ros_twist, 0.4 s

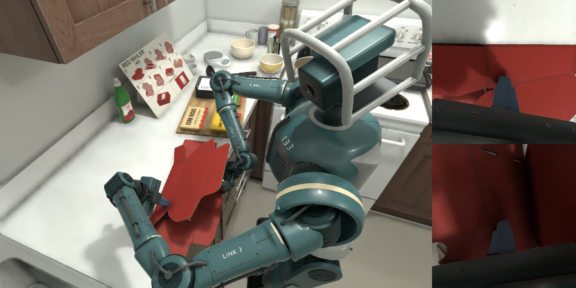R 382 3 16, 75 21 -62, 63 4 77, 0. L 472 113 50, -33 -40 -86, 0 -91 42, 0. Base. Camera 170 554 788, 19 -70 -69, -97 -23 -3

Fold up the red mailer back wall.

right_twist: {linear: {x: 0.000, y: 0.000, z: 0.000}, angular: {x: 0.00, y: 0.00, z: 0.00}}
right_gripper: {position: 0.000}
left_twist: {linear: {x: 0.001, y: 0.000, z: -0.002}, angular: {x: 0.01, y: -0.01, z: 0.00}}
left_gripper: {position: 0.000}
cmd_vel: {linear: {x: 0.000, y: 0.000}, angular: {z: 0.000}}
